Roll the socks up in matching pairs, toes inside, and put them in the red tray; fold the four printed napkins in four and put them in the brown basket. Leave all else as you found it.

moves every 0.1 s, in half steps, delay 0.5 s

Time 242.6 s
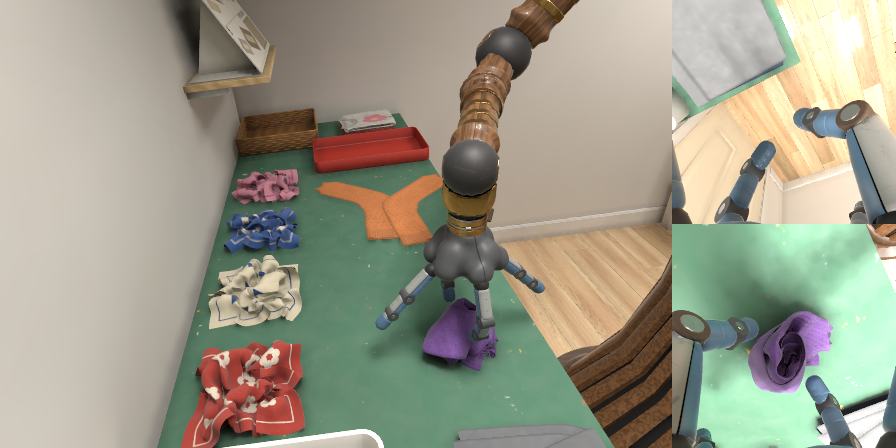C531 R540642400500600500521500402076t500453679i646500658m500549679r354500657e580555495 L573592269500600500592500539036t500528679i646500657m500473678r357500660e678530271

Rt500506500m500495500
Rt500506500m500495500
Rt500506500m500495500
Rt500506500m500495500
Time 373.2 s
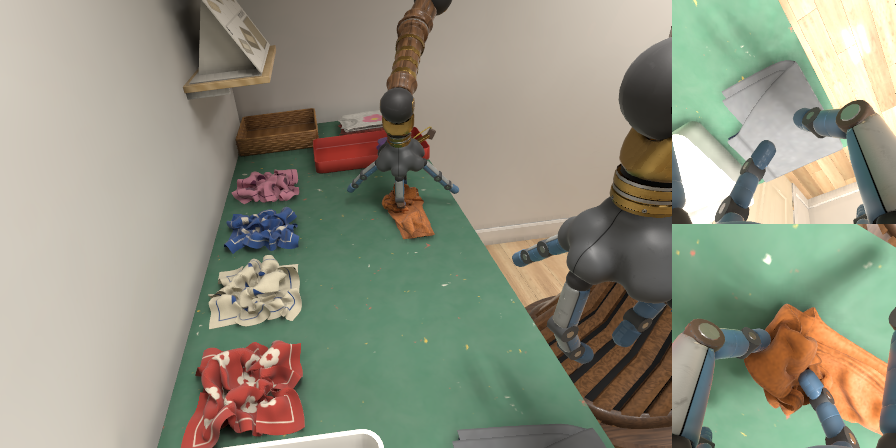C531 R530649528503598520483521404039t500471676i639500664m500529675r358500660e566533601 L563600341500600500595500531035t500527679i646500657m500473679r354500658e666538324

R502500500482496503500t500497503m500506504r507500504
R500504502i501500499m500504503r505500503
R500506500498500500500t500499501i504500497m500503502r502500501
R502506500t500491502i516500487m500511503r479500485
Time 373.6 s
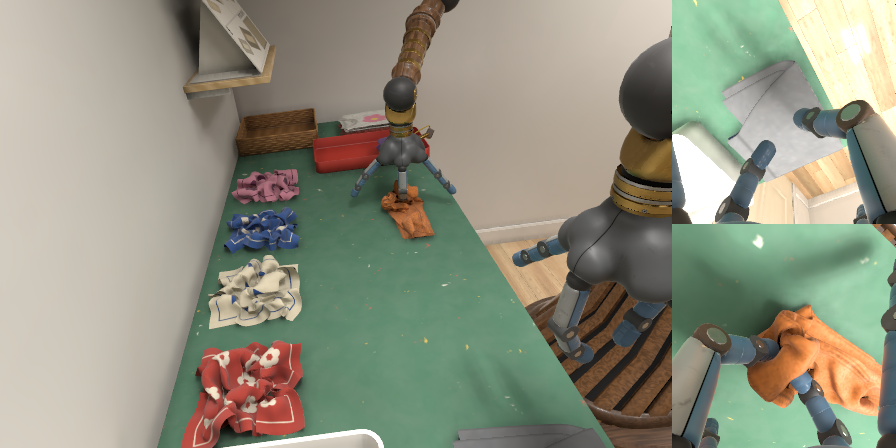C531 R530649526500600497490497400018t500479673i632500669m500516671r368500668e576535613 L563600341500600500595500531035t500527679i646500657m500473679r354500658e666538324

Rr478500485
R502500504t500492501i510500492
Rt500498500i504500496
hold
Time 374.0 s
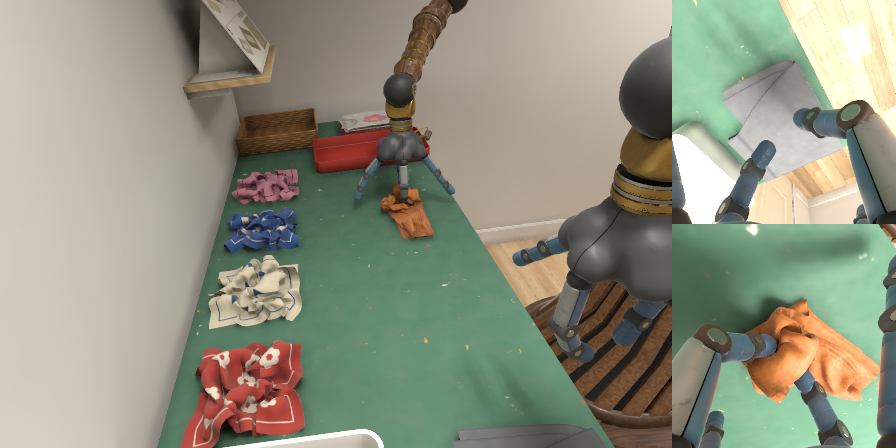C531 R530649526499599486493486401028t500475677i630500670m500523676r376500672e580536616 L563600341500600500595500531035t500527679i646500657m500473679r354500658e666538324

hold
hold
R502492500e492490498
R502482502
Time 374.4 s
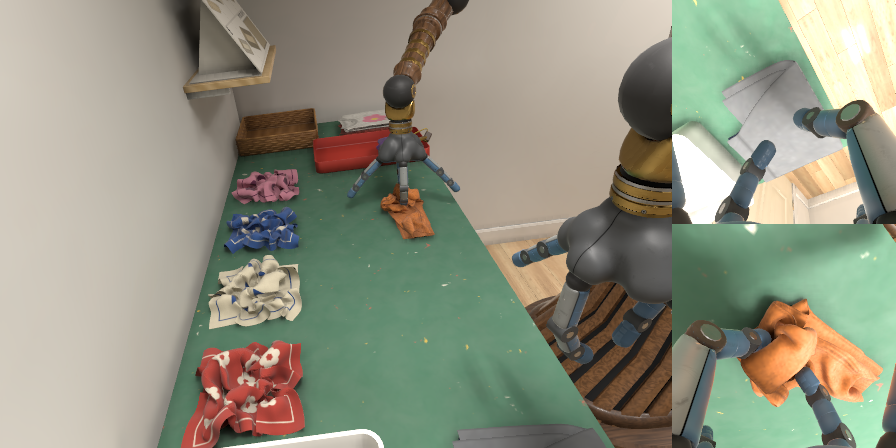C531 R530650526499599486493486401047t500466679i645500658m500533678r354500658e580537617 L563600341500600500595500531035t500527679i646500657m500473679r354500658e666538324

R502478502
R502480502
R502480502
R502480502
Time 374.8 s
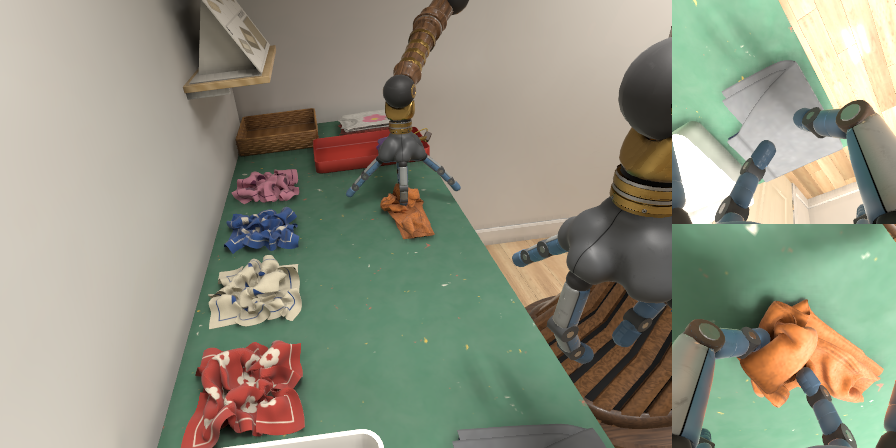C531 R530650526499599486493486401048t500466679i646500657m500533679r354500657e580536617 L563600341500600500595500531035t500527679i646500657m500473679r354500658e666538324

R500480502
R500482502
R502488502
hold
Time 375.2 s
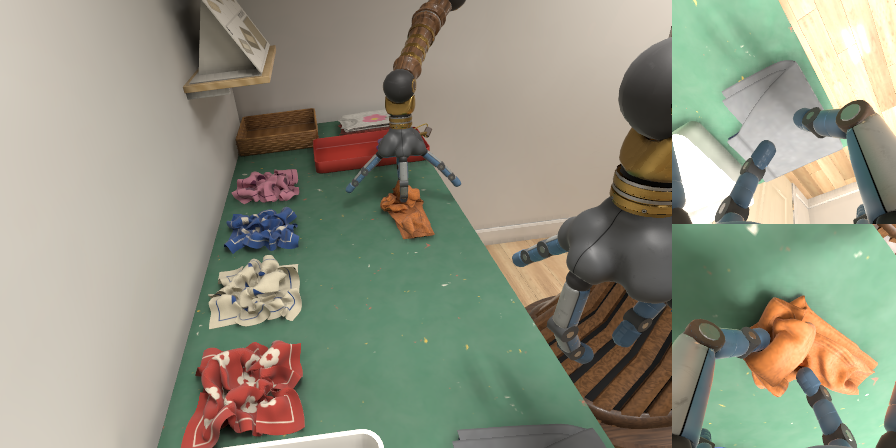C531 R530646526499599486493486401048t500466679i646500657m500533679r354500657e579533618 L563600341500600500595500531035t500527679i646500657m500473679r354500658e666538324

hold
hold
hold
hold
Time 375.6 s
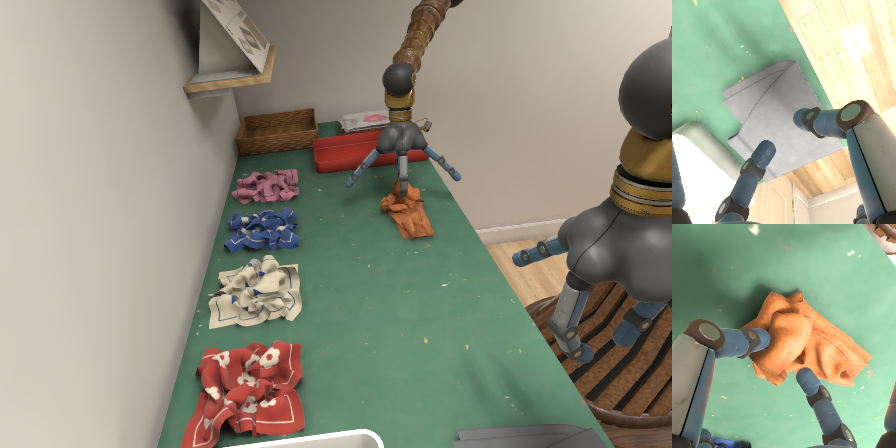C531 R530642526499599486493486401048t500466679i646500657m500533679r354500657e579532619 L563600341500600500595500531035t500527679i646500657m500473679r354500658e666538324

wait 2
R503494514498498500500t500494500m500506500
R504490526496496500500t500492500m500508500
R504488530494496500500
R504490528494496500500
R502490530496496500500
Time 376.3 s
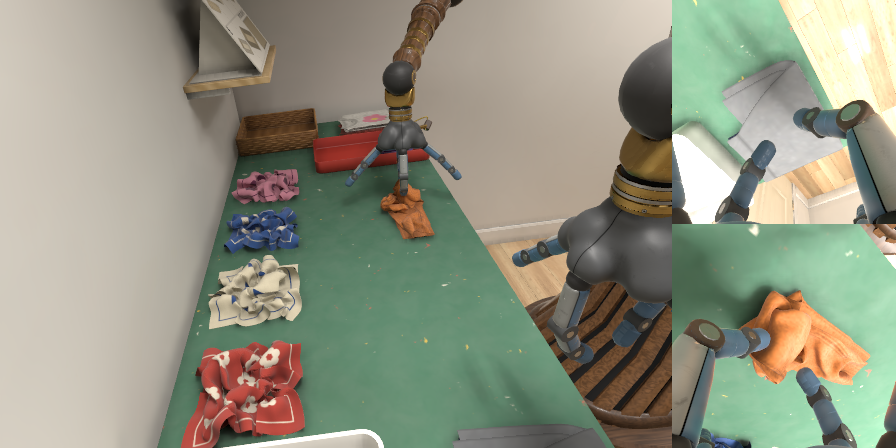C531 R530642526499599486493486401048t500466679i646500657m500533679r354500657e579532619 L563600341500600500595500531035t500527679i646500657m500473679r354500658e666538324

R504490530496494500500
R504490528496494500500
R504490526496496500500
R503494518e507490510
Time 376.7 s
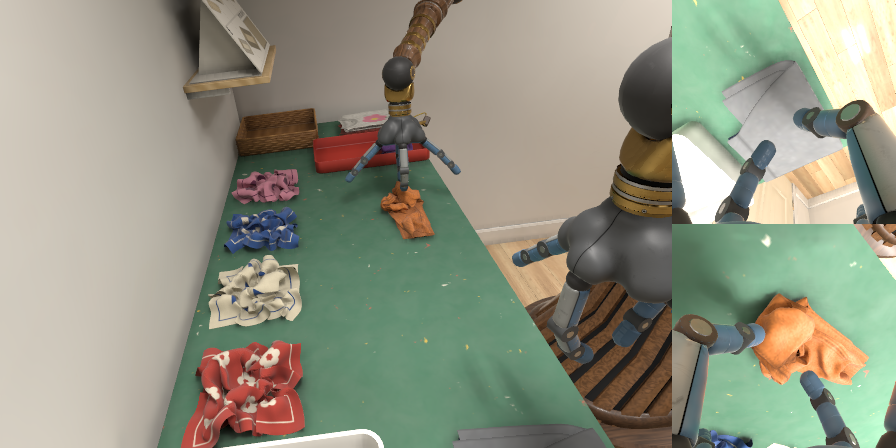C531 R530639531499598483496483402063t500459679i646500657m500541679r354500657e584530624 L563600341500600500595500531035t500527679i646500657m500473679r354500658e666538324

hold
hold
hold
hold
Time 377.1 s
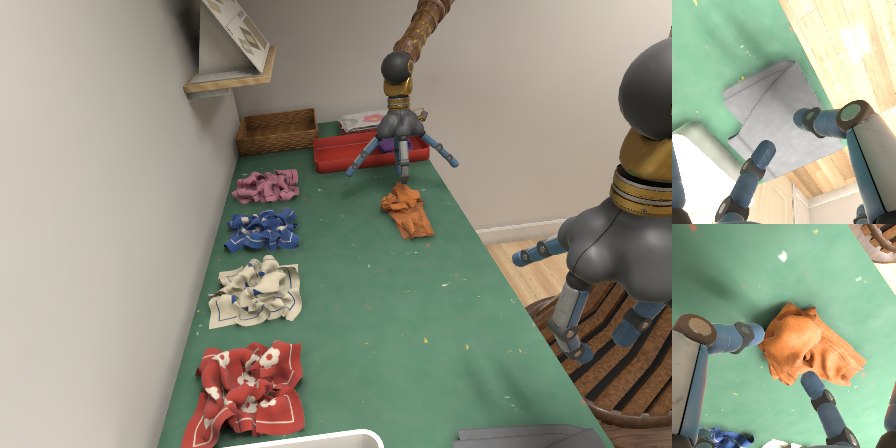C531 R531637537500598480500480402063t500458679i646500657m500541679r354500657e588528629 L563600341500600500595500531035t500527679i646500657m500473679r354500658e666538324

R502498502
hold
R502498500
R502498500
hold
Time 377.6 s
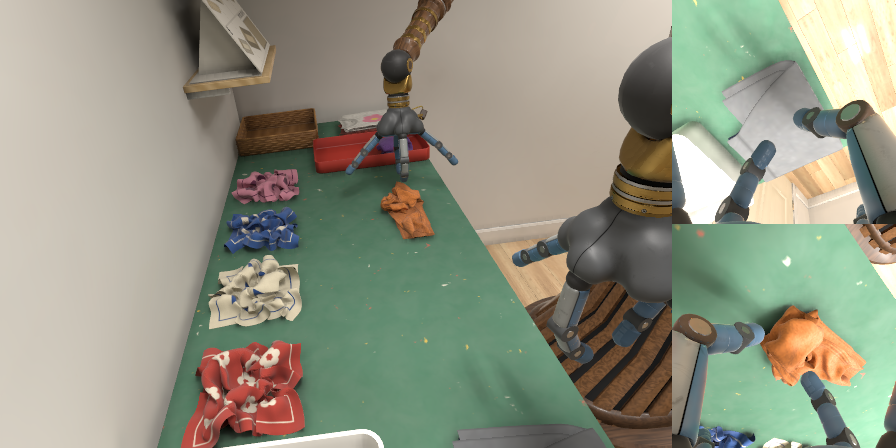C531 R531637538500598480500480402063t500458679i646500657m500541679r354500657e588527629 L563600341500600500595500531035t500527679i646500657m500473679r354500658e666538324

hold
R503496484502514498500t500504500m500495500
R506496466504530498500
R505496458506536498500t500501500m500499500
R506496460506536498500t500504499i499500502m500494498r502500502
R505494458506534498500t500502500i500500501m500499500r501500500
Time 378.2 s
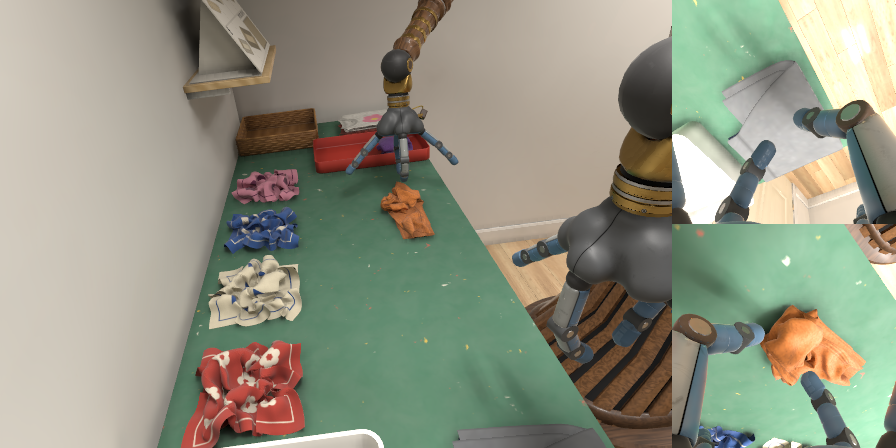C531 R531637537500598480500480402063t500458679i646500657m500541679r354500657e588527629 L563600341500600500595500531035t500527679i646500657m500473679r354500658e666538324

R503494458506534498500t500504499i498500502m500493498r502500502e472518464
R506496460508536498500t500509497i494500505m500487495r505500504
R506496460508536498500t500499501i501500499m500502501r499500499
R504494460506534498500
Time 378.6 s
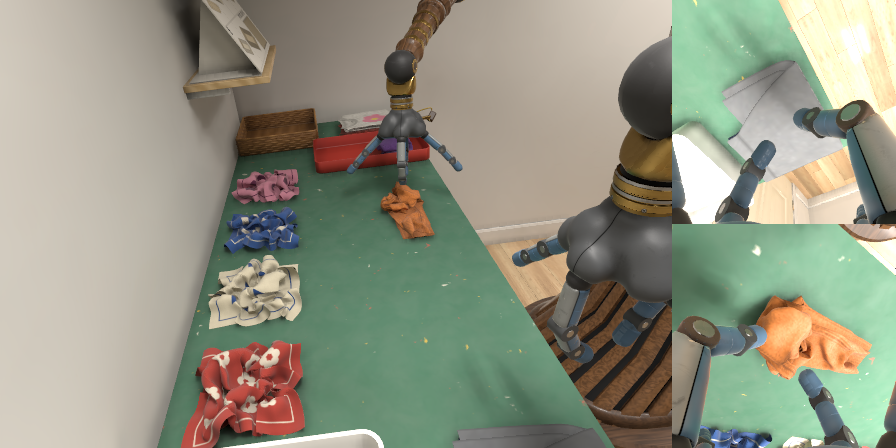C531 R531636529497599484475484404056t500462678i646500657m500537678r354500657e585531624 L563600341500600500595500531035t500527679i646500657m500473679r354500658e666538324

R506496460506534498500i508500493
R506496460506534498500i505500496
R506496460506534498500
R504502466506532500500
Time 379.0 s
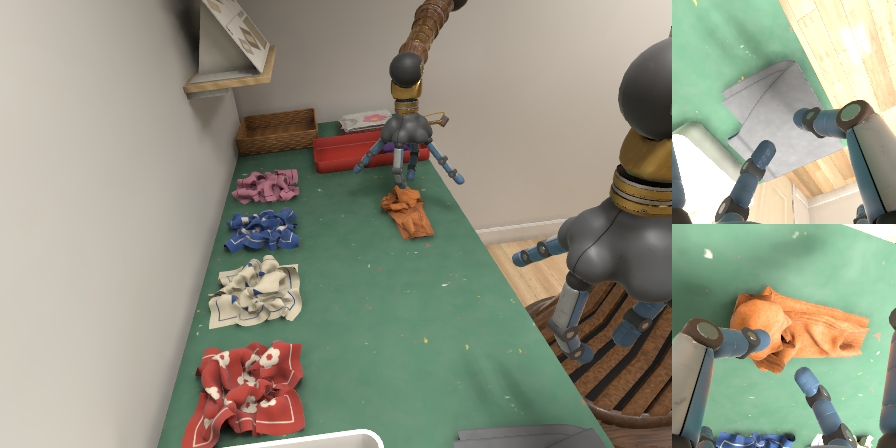C531 R532635520496599490450489414040t500469677i639500663m500528675r358500661e580536616 L563600341500600500595500531035t500527679i646500657m500473679r354500658e666538324

R504508472504530500500e486518463
R503510476504530500500
R503510476504530500500
R505510476504530500500i499500500
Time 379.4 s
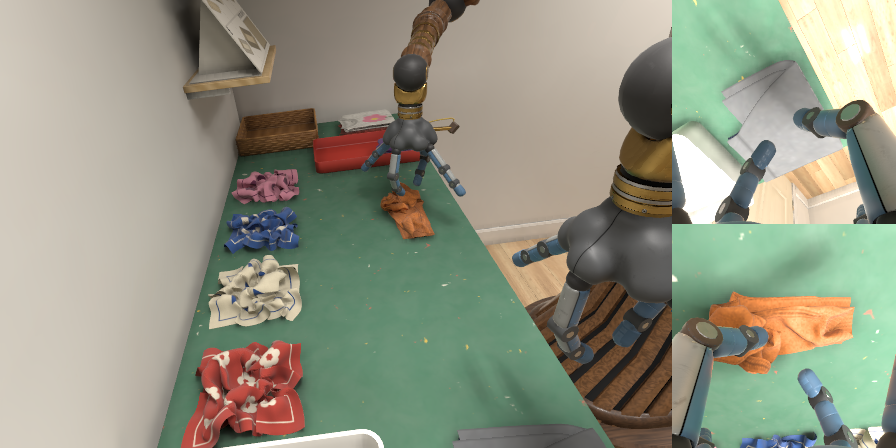C531 R532635511496600496429494430053t500463679i646500658m500536679r354500658e576542607 L563600340500600500595500531035t500527679i646500657m500473679r354500658e666538324

R505510476502530500500
R505510476502530500500
R504510474504530500500i501500500
R504510474504530500500
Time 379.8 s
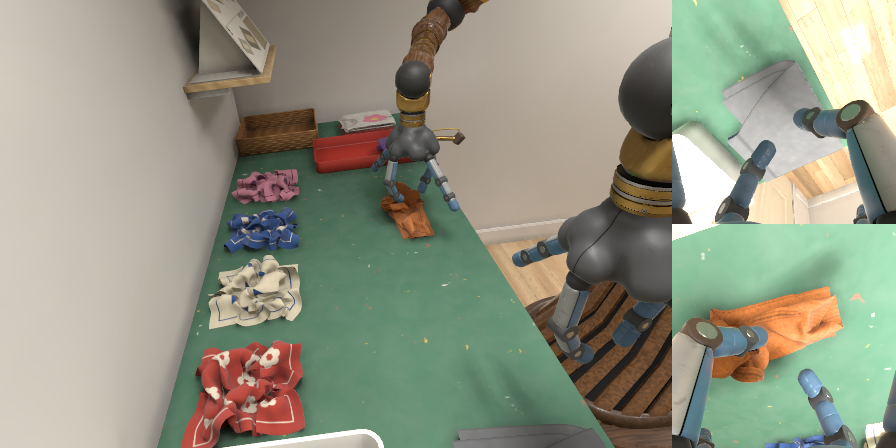C531 R533637505497600500414497449054t500463679i647500657m500536679r354500657e573547600 L563600341500600500595500531035t500527679i646500657m500473679r354500658e666538324

R504510474504530500500e494518462
R503510476504530500500e494516462
R503508478504528500500e496516464
R503506488502518500500
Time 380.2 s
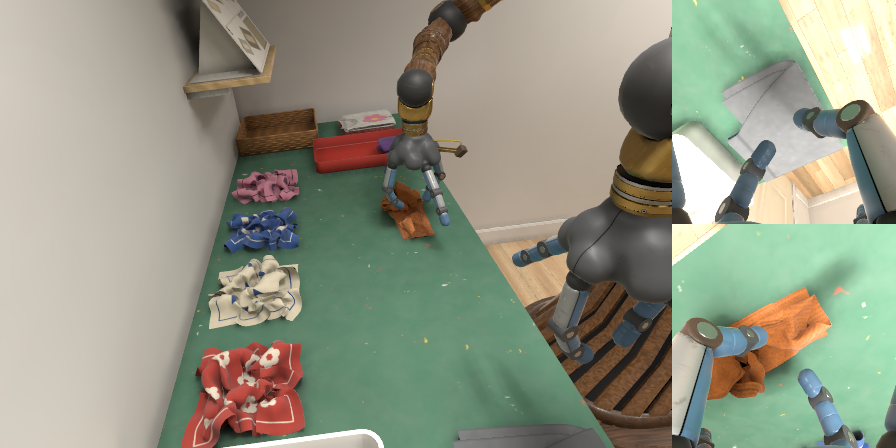C531 R533639499498600503404499471054t500463679i646500657m500536679r354500657e573553592 L563600341500600500595500531035t500527679i646500657m500473679r354500658e666538324

hold
R502498502
hold
R502500502
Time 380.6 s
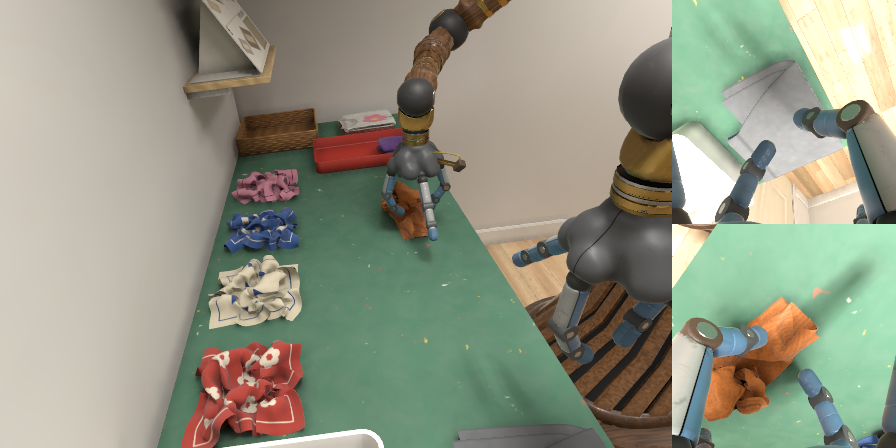C531 R534642493500600507400501494054t500463679i646500657m500536679r354500657e572557584 L563600340500600500595500531035t500527679i646500657m500473679r354500658e666538324

R502512502
R502524502
R502528504
R504528504
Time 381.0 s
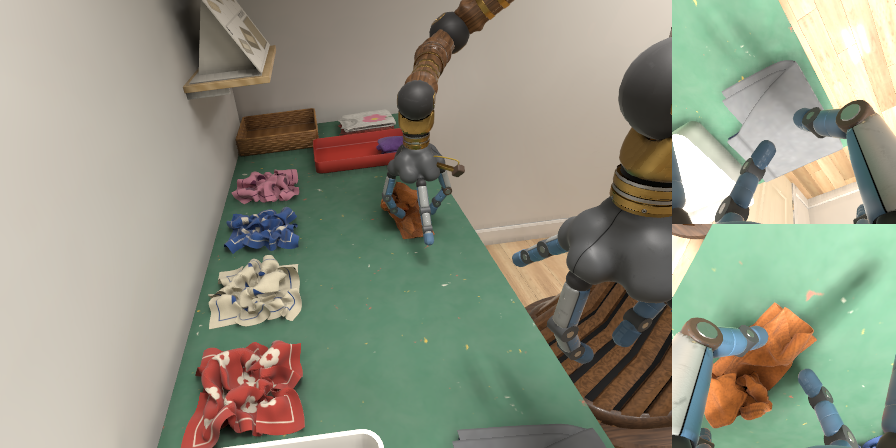C531 R534642492500600507400500496054t500463679i646500658m500536679r354500657e572557583 L563600341500600500595500531035t500527679i646500657m500473679r354500658e666538324

R504530504
R502528502
R502518502e500502494
R502510502e498498496
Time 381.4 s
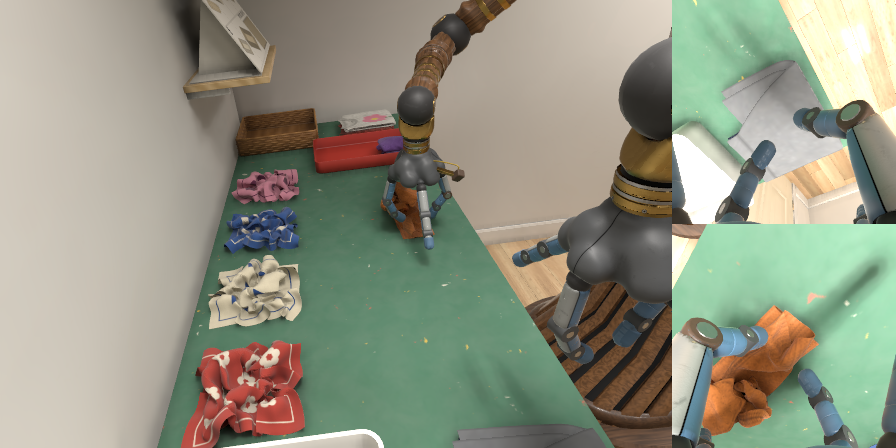C531 R534647492500600507400501496054t500463679i646500658m500536679r354500657e573559583 L563600340500600500595500531035t500527679i646500657m500473679r354500658e666538324

R502506502
R502506502
R502506502
R502504502
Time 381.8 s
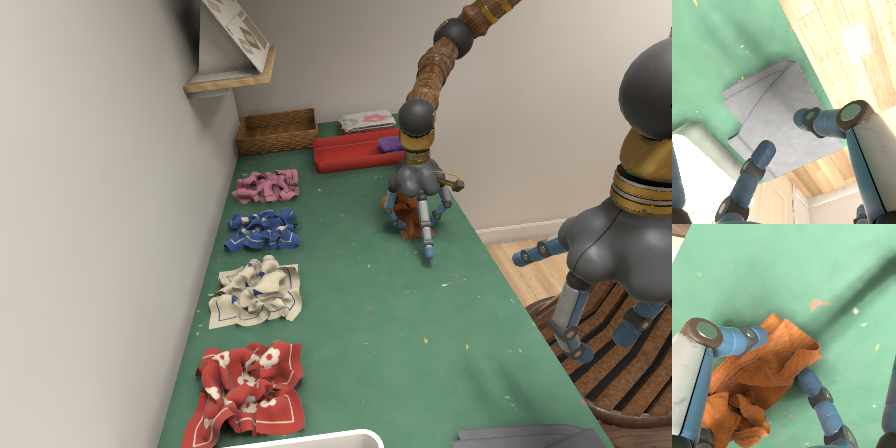C531 R534653493500600507400501496054t500463679i646500658m500536679r354500657e575561582 L563600341500600500595500531035t500527679i646500657m500473679r354500658e666538324

R502502502
hold
hold
Rt500503500m500497500
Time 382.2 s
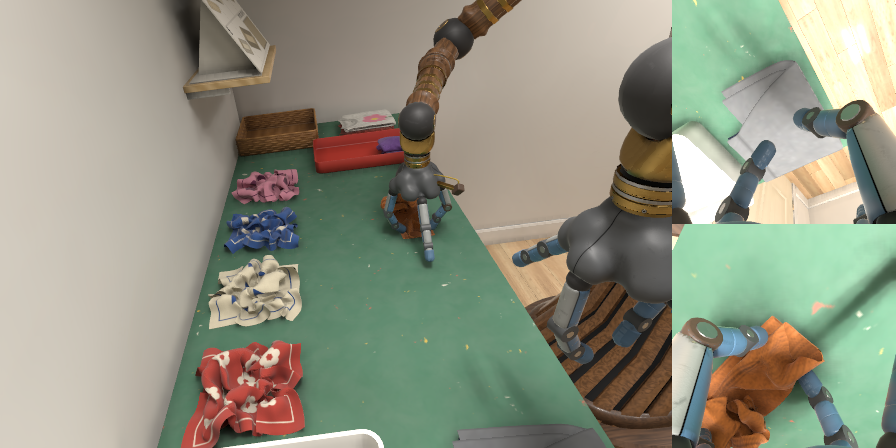C531 R534654493500600507400501496054t500463679i646500658m500536679r354500657e575561581 L563600341500600500595500531035t500527679i646500657m500473679r354500658e666538324

Rt500506500m500495500
hold
Rt500506500m500495500
Rt500506500m500495500
Rt500506500m500494500
Rt500506499m500494499
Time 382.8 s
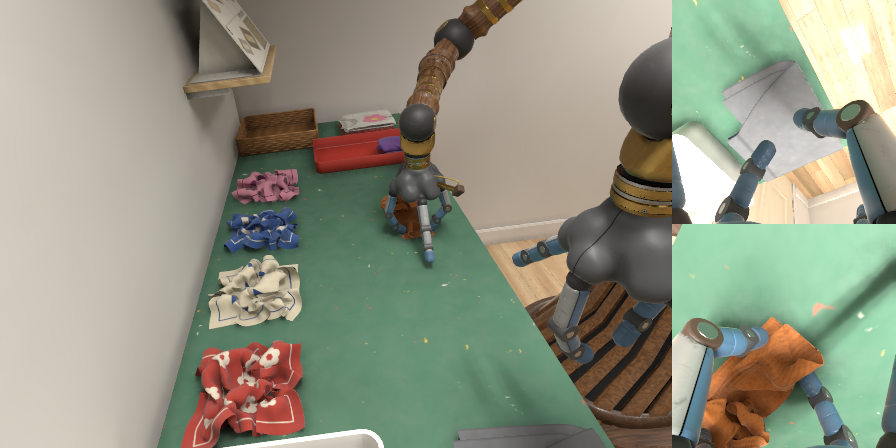C531 R534655493500600507400500496049t500466679i646500658m500535679r354500657e575561581 L563600341500600500595500531035t500527679i646500657m500473679r354500658e666538324

Rt500507499m500494499
Rm500494499
Rt500505500m500495500
Rt500505500m500495500
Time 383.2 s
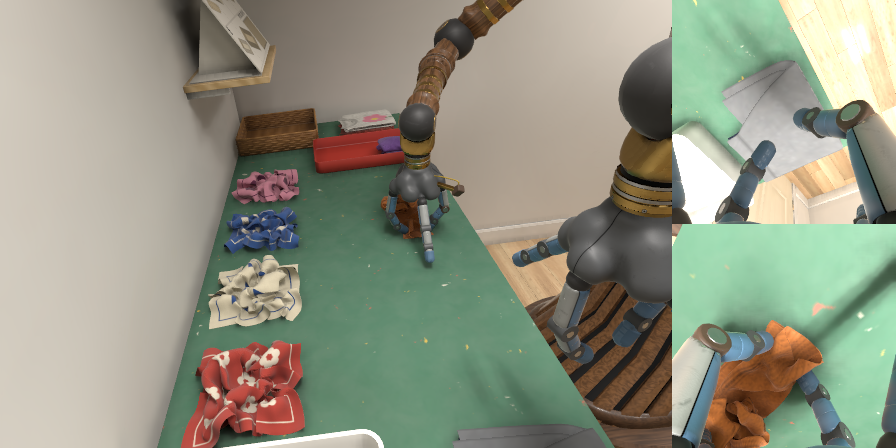C531 R534655493500600507400500496038t500473680i646500658m500530679r354500657e575561581 L563600341500600500595500531035t500527679i646500657m500473679r354500658e666538324

Rt500505500m500495500
Rt500505500m500494500
Rt500505500m500493499
Rt500506500m500495499
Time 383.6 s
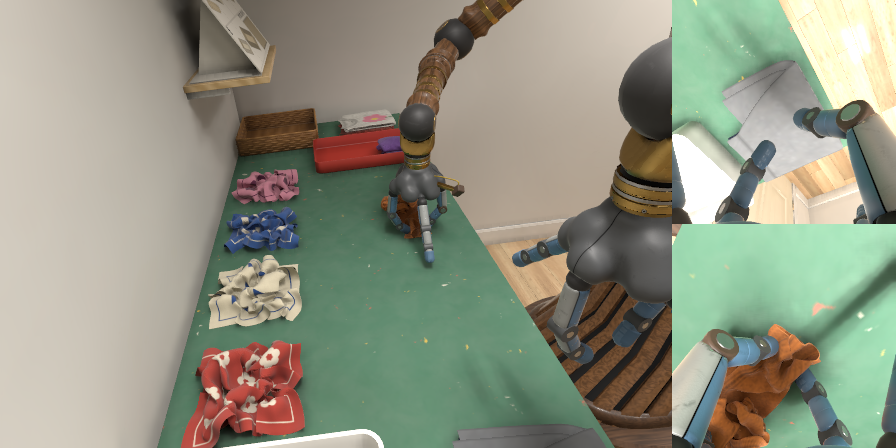C531 R534655493500600507400500496026t500480679i646500658m500525679r354500657e575561581 L563600341500600500595500531035t500527679i646500657m500473679r354500658e666538324

Rt500506499m500498498
Rt500506499
Rt500506499
Rt500506500
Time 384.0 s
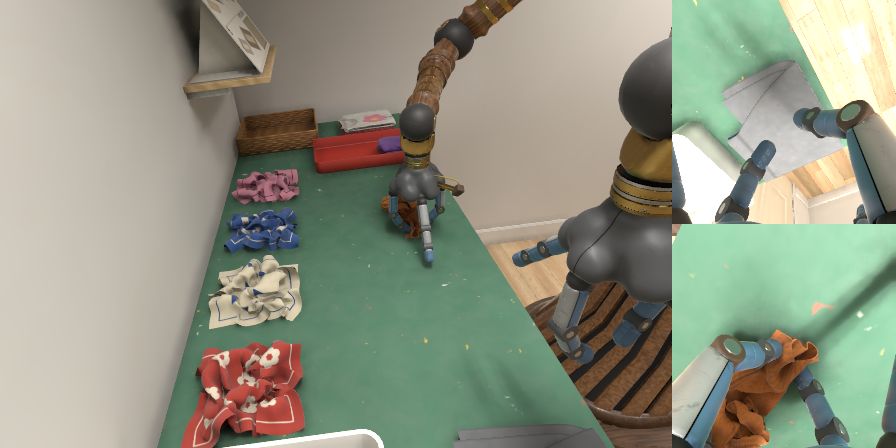C531 R534654493500600507400500496017t500485679i646500658m500521680r354500657e575561581 L563600340500600500595500531035t500527679i646500657m500473679r354500658e666538324

Rt500505497m500493497r501500501
Rt500512492i496500503m500481490r505500505
Rt500518487i492500506m500471483r508500506
Rt500519487i492500506m500472482r508500506
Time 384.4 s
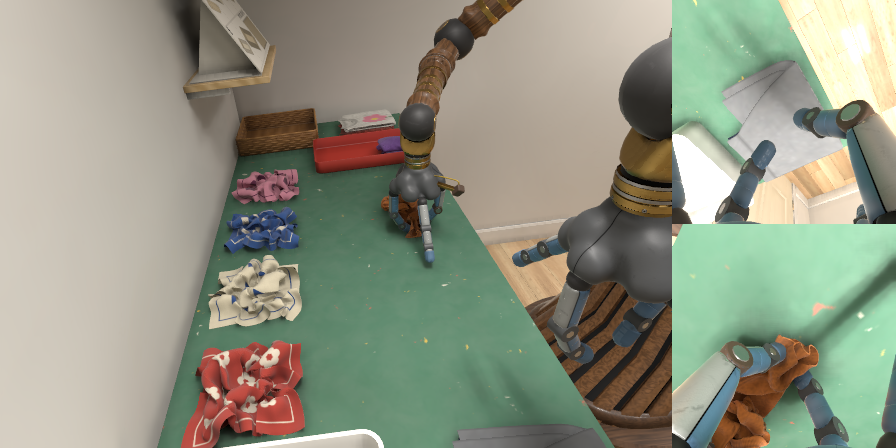C531 R534654493500600507400500496010t500491680i646500658m500521679r354500657e575561581 L563600341500600500595500531035t500527679i646500657m500473679r354500658e666538324

Ri492500506r508500506
Ri492500506r508500506
Ri492500505r508500505
Ri492500505r508500505
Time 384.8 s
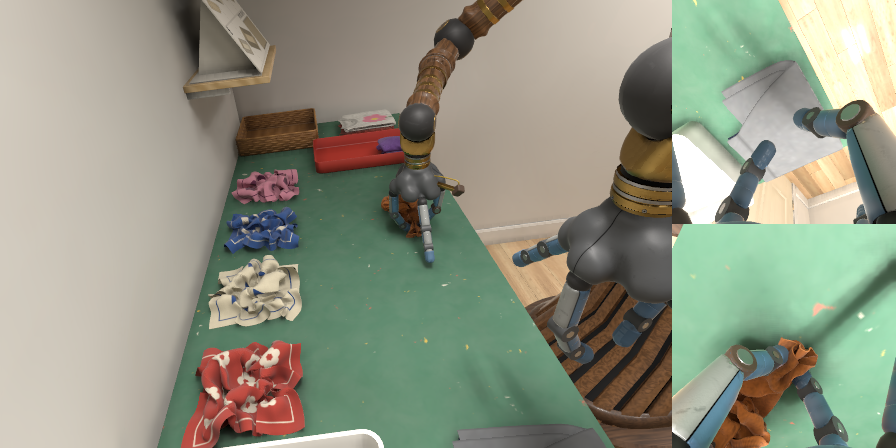C531 R534655493500600507400501496003t500494678i642500661m500517677r358500661e575561581 L563600341500600500595500531035t500527679i646500657m500473679r354500658e666538324

Ri492500505r508500505
Ri492500505r508500505
Ri491500505r509500505
Ri492500504r508500504
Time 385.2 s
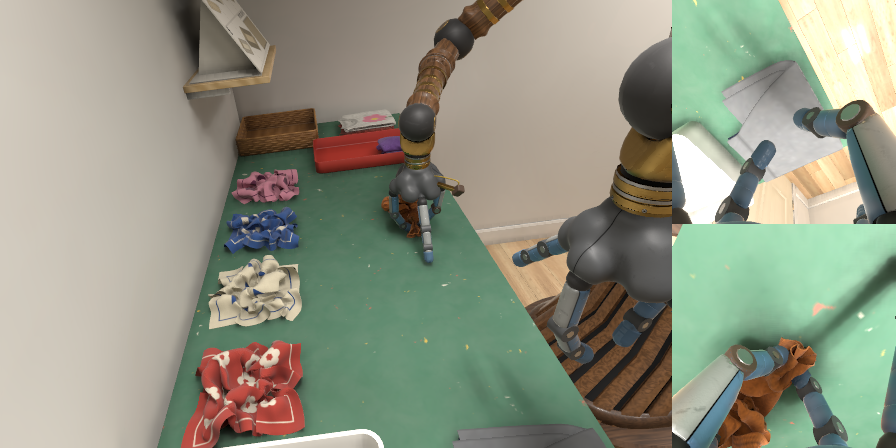C531 R534655493500600507400500496003t500494678i632500668m500516677r368500668e575561581 L563600341500600500595500531035t500527679i646500657m500473679r354500658e666538324

Rr507500503
Ri494500503r506500503
Ri495500502
hold
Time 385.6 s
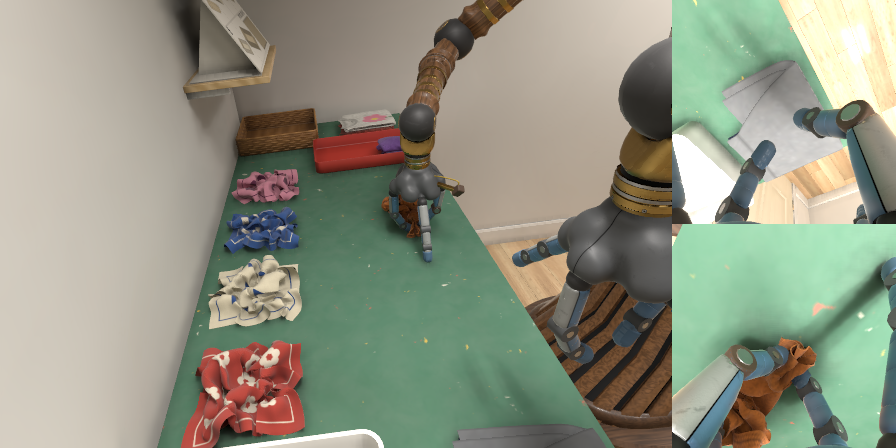C531 R534655493500600507400500496003t500494678i623500674m500516677r376500673e575561581 L563600341500600500595500531035t500527679i646500657m500473679r354500658e666538324

hold
hold
hold
hold
hold
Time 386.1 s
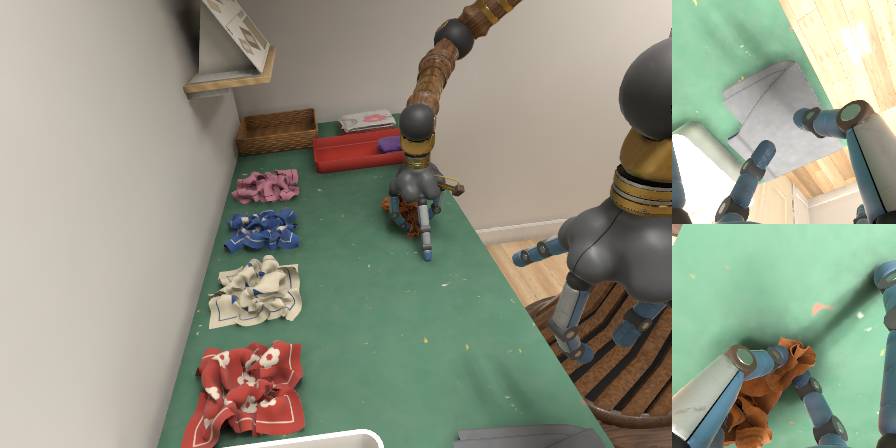C531 R534654493500600507400500496003t500494678i618500676m500516677r382500676e575561581 L563600341500600500595500531035t500527679i646500657m500473679r354500658e666538324

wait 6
R502490504498500502500
R502478506
R502472506496500500500
R500472508496500498500
R500472508496500498500
R500472506496500500500
R502472506496500500500e495488512
R502472508
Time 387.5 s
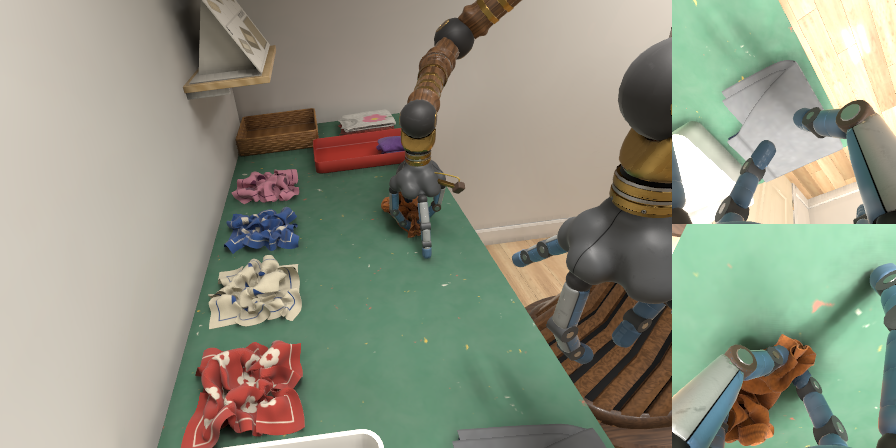C531 R534651493499600506400499496003t500494678i616500677m500516677r383500677e576561584 L563600341500600500595500531035t500527679i646500657m500473679r354500658e666538324

R502472508496500498500
R502470508
R503460518498502500500
R504450528
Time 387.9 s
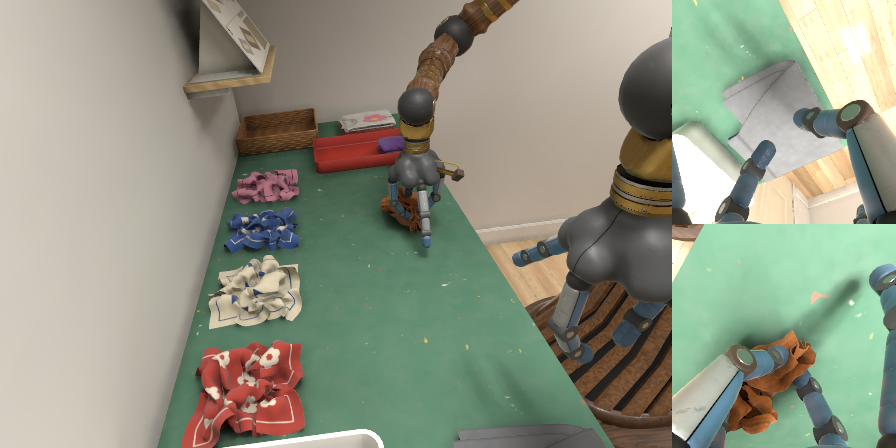C531 R534645494499600502400500496003t500494678i616500677m500516677r384500677e576559588 L563600341500600500595500531035t500527679i646500657m500473679r354500658e666538324

R504444532500504500500e500478530
R504444534e498476528
R506446534500504498500e500478526
R506446532e500478526
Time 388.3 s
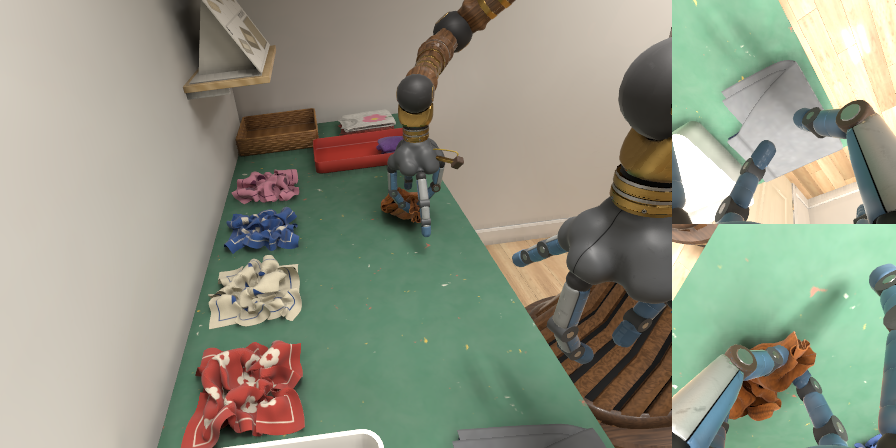C531 R535639496500600500400500496003t500494678i616500677m500516677r384500677e577557592 L563600341500600500595500531035t500527679i646500657m500473679r354500658e666538324

R504446532500504500500
R504446532500504500500
R506446534502504498500
R506450530
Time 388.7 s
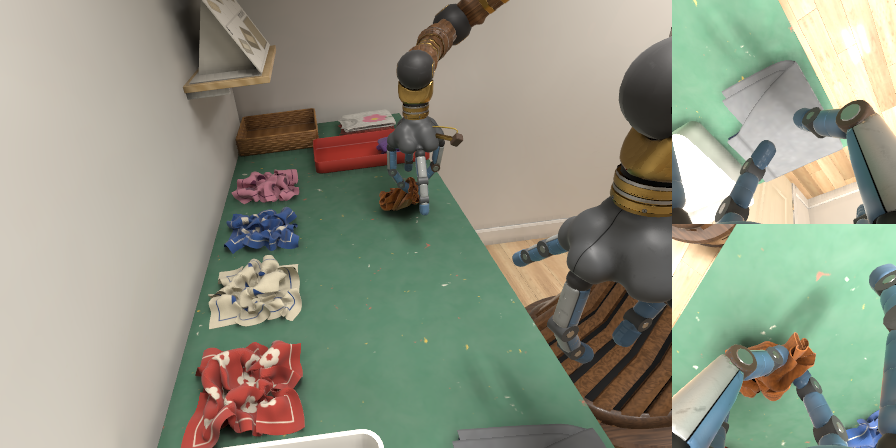C531 R535627502499600500400499499003t500494678i616500677m500516677r384500677e578553599 L563600341500600500595500531035t500527679i646500657m500473679r354500658e666538324

R503468520500502500500
hold
hold
hold
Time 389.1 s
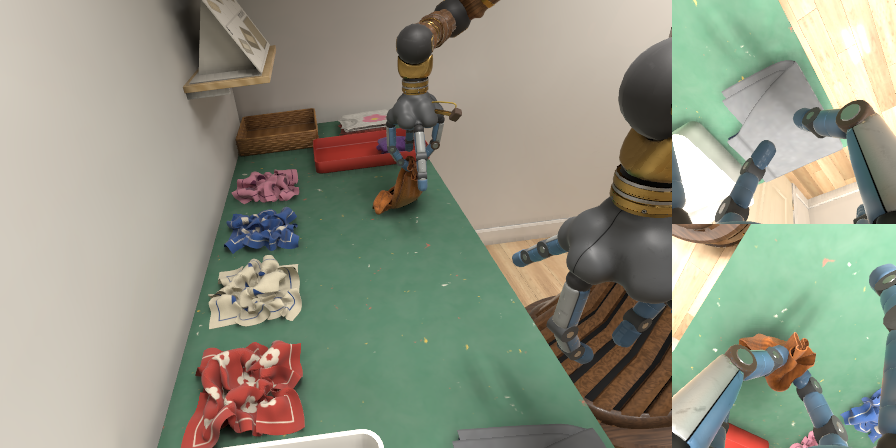C531 R536615509499600499400499502003t500494678i616500677m501516677r384500677e579548606 L563600341500600500595500531035t500527679i646500657m500473679r354500658e666538324

hold
hold
hold
hold
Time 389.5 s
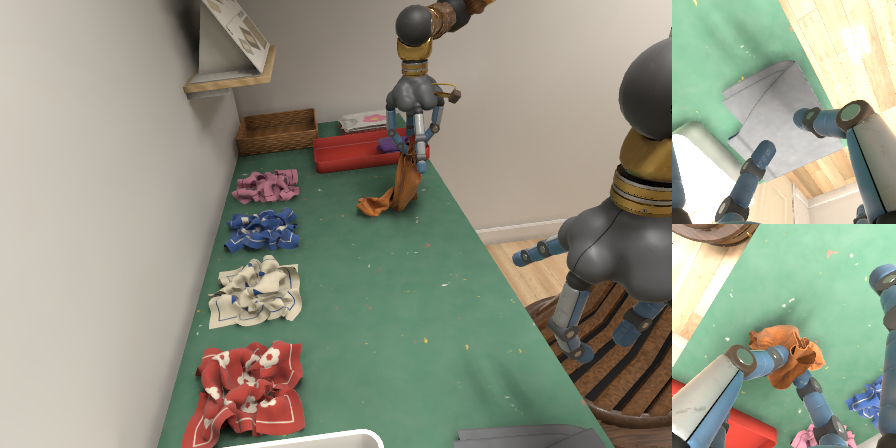C531 R537610512499600500400499503003t500494678i616500677m501516677r384500677e580547608 L563600341500600500595500531035t500527679i646500657m500473679r354500658e666538324

hold
R505472514500502500500e494482508
R507444524500506500500
R510432527500508500500e493462524
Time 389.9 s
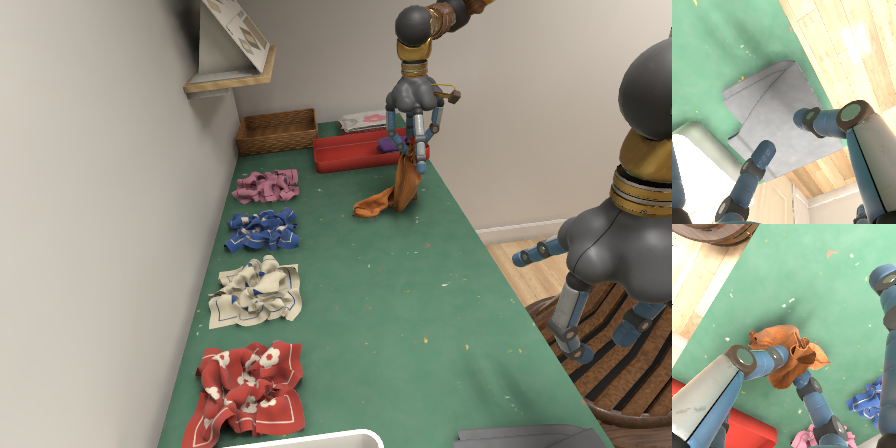C531 R536610512500600500400500503003t500494678i616500677m501516677r384500677e579547607 L563600341500600500595500531035t500527679i646500657m500473679r354500658e666538324

R510434529500506498500e484438529
R508434530500506498500e486436529
R510434527500506500500e490434529
R510436527500506500500e490426529
R510434527500506498500e493440522
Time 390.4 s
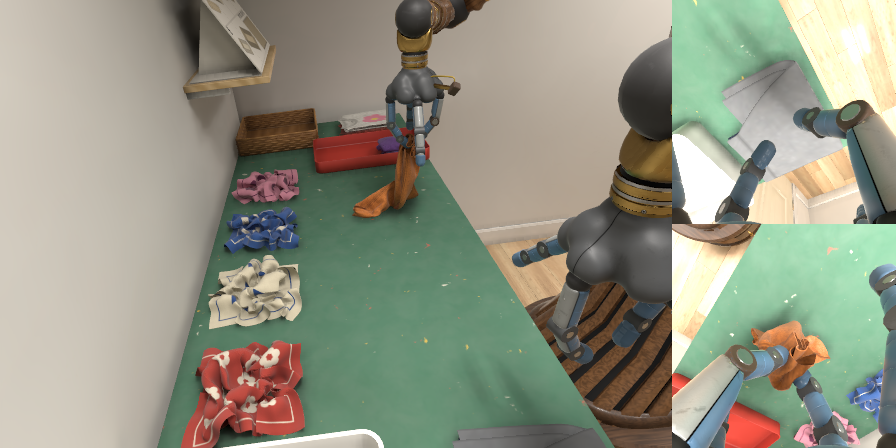C531 R537602515499600500400499506003t500494678i616500677m501516677r384500677e579542611 L563600340500600500595500531035t500527679i646500657m500473679r354500658e666538324

R510434527500506498500e497446522
R508436528500506498500e498426526
R508436530500506498500e502428526
R510434527500508498500e505450520
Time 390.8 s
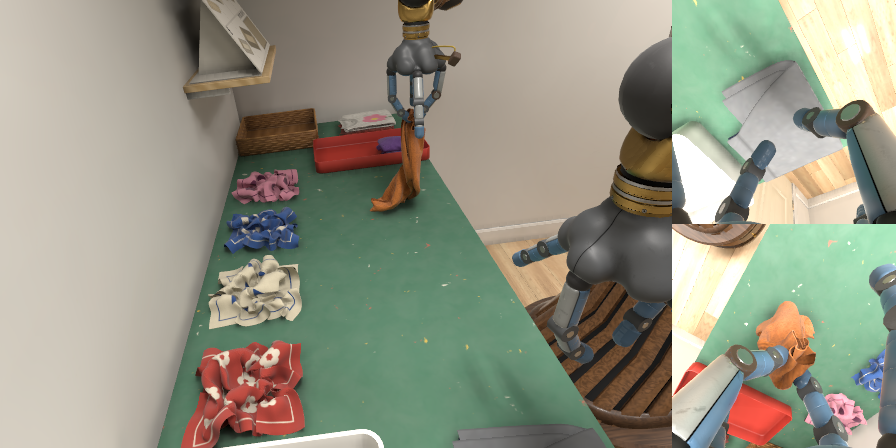C531 R539587521499600500401499511002t500494678i616500677m501516677r384500677e577526619 L563600341500600500595500531035t500527679i646500657m500473679r354500658e666538324

R510434527500508500500e507448520
R508440528500506500500e509426523
R505464518e505442514
hold
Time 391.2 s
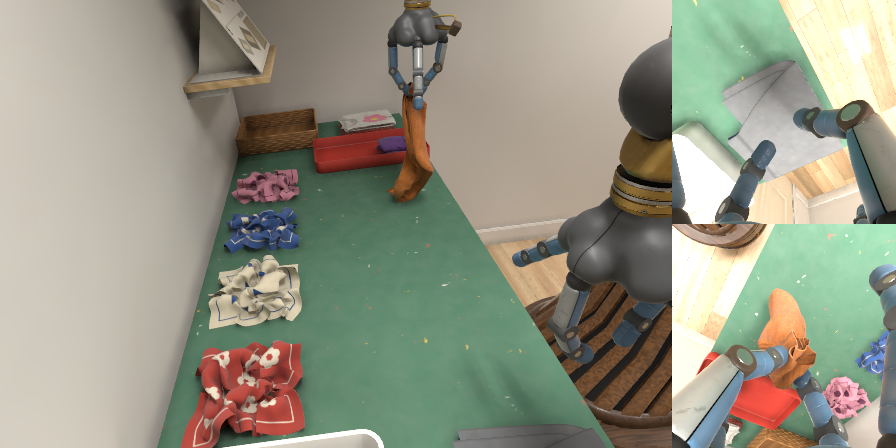C531 R540573527499600500401499515002t500494678i616500677m501516677r384500677e577512625 L563600341500600500595500531035t500527679i646500657m500473679r354500658e666538324

hold
R502500502
hold
hold
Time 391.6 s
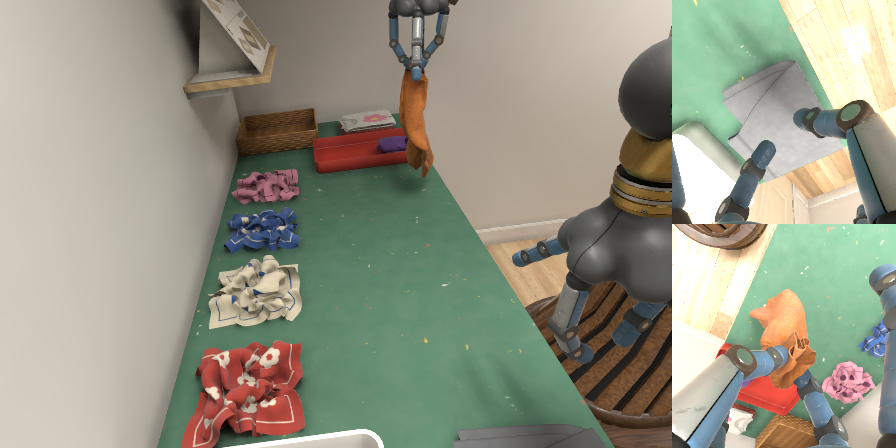C531 R542560532499600500402499520002t500494678i616500677m501516677r384500677e580499629 L563600341500600500595500531035t500527679i646500657m500473679r354500658e666538324

hold
hold
hold
hold
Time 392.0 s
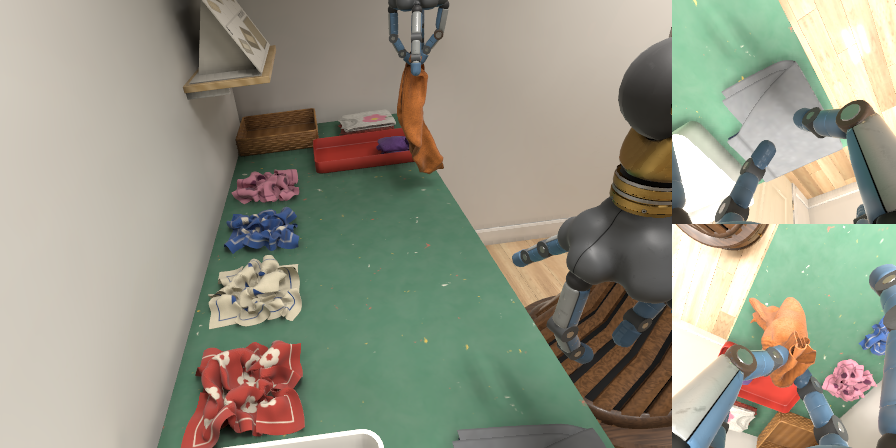C531 R542560532500600500402500520002t500494678i616500677m501516677r384500677e580499629 L563600341500600500595500531035t500527679i646500657m500473679r354500658e666538324

hold
R502498502
hold
hold
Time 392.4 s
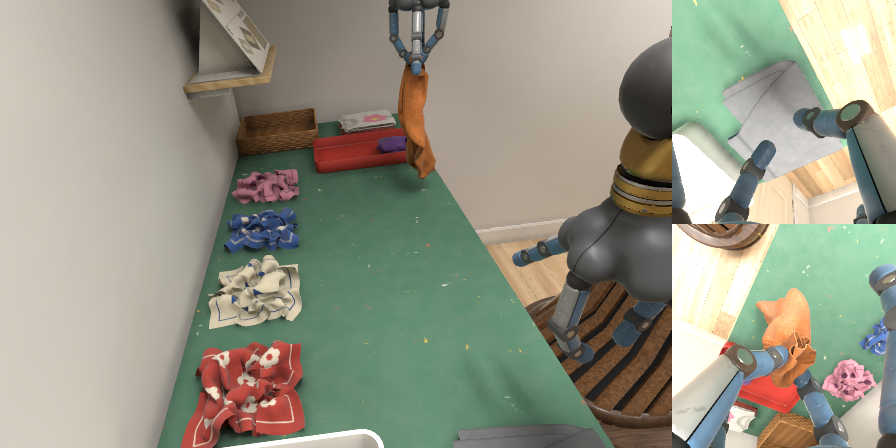C531 R542560532500600500402500520002t500494678i616500677m501516677r384500677e580499629 L563600341500600500595500531035t500527679i646500657m500473679r354500658e666538324

hold
hold
hold
hold
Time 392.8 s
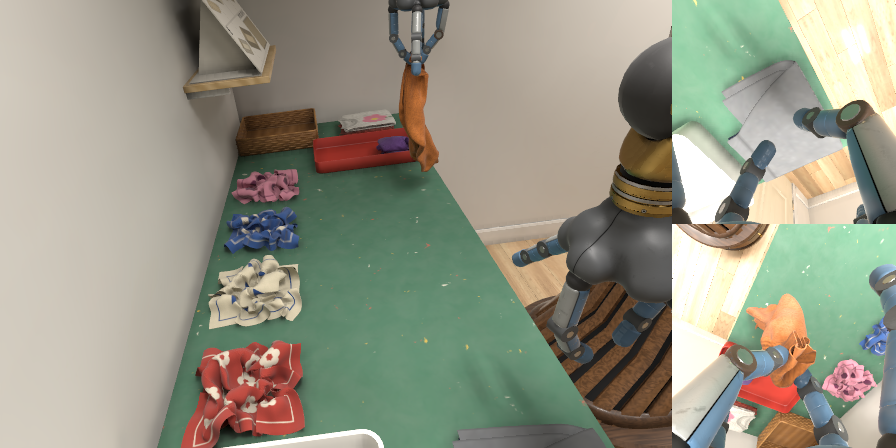C531 R542560532500600500402500520002t500494678i616500677m501516677r384500677e580499629 L563600341500600500595500531035t500527679i646500657m500473679r354500658e666538324

hold
hold
hold
hold
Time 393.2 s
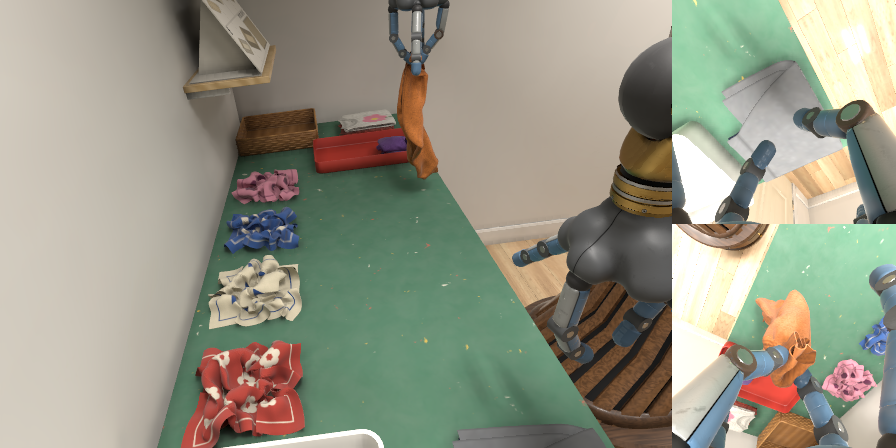C531 R542560532500600500402500520002t500494678i616500677m501516677r384500677e579499629 L563600341500600500595500531035t500527679i646500657m500473679r354500658e666538324

hold
hold
hold
hold
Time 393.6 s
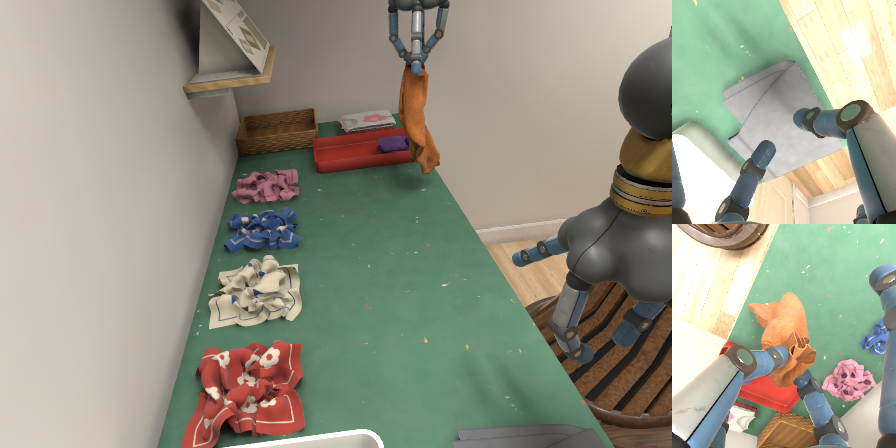C531 R542560532500600500402500520002t500494678i616500677m501516677r384500677e579499629 L563600341500600500595500531035t500527679i646500657m500473679r354500658e666538324

hold
hold
hold
hold
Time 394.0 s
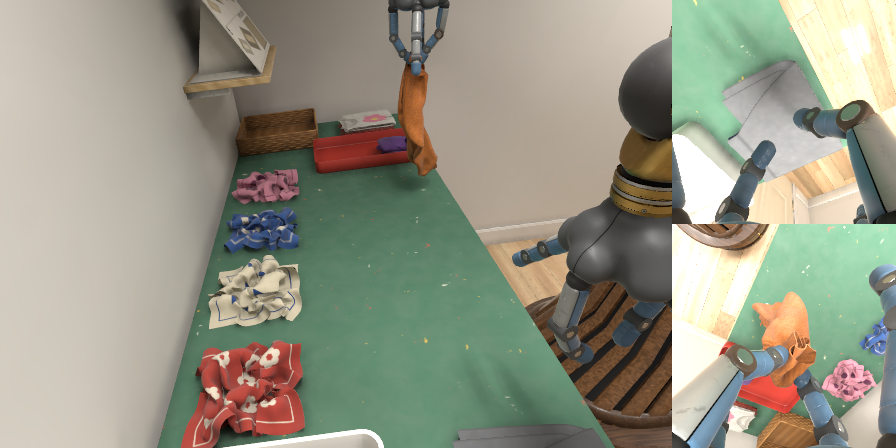C531 R542560532500600500402500520002t500494678i616500677m501516677r384500677e580499629 L563600341500600500595500531035t500527679i646500657m500473679r354500658e666538324

hold
hold
hold
hold
